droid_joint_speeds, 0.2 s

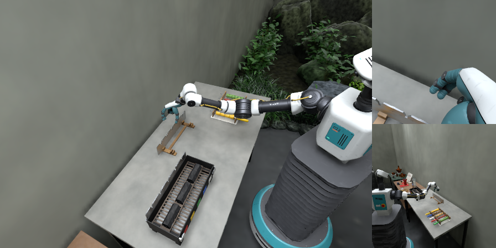R joints 53 49 58 27 -73 39, 559 -676 182, 28 18 -94, 52 -85 -1, 66, tips 15 6 124, 24 87 125, 6 87 125, -10 40 67, -21 39 60. Torso joints 293. Base. Camera 925 181 1030, -35 -63 -69, -84 53 -6

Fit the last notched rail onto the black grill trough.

[-0.03, 0.05, -0.56, 0.22, 0.52, -0.33, 0.31, 0.000, 0.000, 0.000, 0.000, 0.000, 0.000, 0.000, 0.000, 0.000, 0.000, 0.000, 0.000, 0.000, 0.000, 0.000, 0.000, 0.000, 0.000, 0.00]
